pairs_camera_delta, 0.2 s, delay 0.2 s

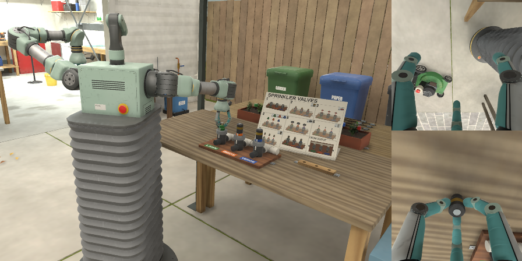R 155 -37 1989, -2 95 32, 38 30 -87, 29, tips 0 -22 147, 20 11 146, -19 11 146. L -644 -281 1815, -2 95 32, 97 9 -21, 142, tips 0 82 147, 71 -41 147, -71 -41 147. Base. Camera 644, 2 -95 -32

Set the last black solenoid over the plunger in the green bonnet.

R: position x=+1 y=-9 z=-5 rotation rx=+0.0 ry=-3.8 rz=-1.3 grip=-18 thumb thumb_x=+0 thumb_y=+17 thumb_z=-8 index index_x=-22 index_y=-13 index_z=-12 middle middle_x=+21 middle_y=-13 middle_z=-12 | L: position x=+0 y=+0 z=+0 rotation rx=+0.0 ry=+0.0 rz=+0.1 | base forward=+0 left=+0 turn_left=+0.0
